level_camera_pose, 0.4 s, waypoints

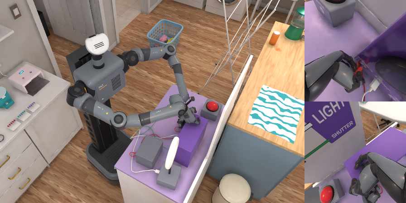R 291 1338 968, 56 60 57, 23 55 -80, 15, tips 17 25 108, 26 69 109, 6 44 75, -13 40 67. L 213 1542 992, -15 61 -78, -66 -65 -38, 0, tips 31 -34 107, 25 -54 110, 6 -45 64, -14 -42 56. Base. Camera 2421, 0 78 63, 100 -1 0
R573835492556560557523555420015t500500500i500500500m500500500r500500500 L553885498485561422434435462000t500500500i500500500m500500500r500500500 B500500500

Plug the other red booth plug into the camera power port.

R573839492557558558522557421016m500501500r500504505 L555886497484561422434435462000t499477487i498522482
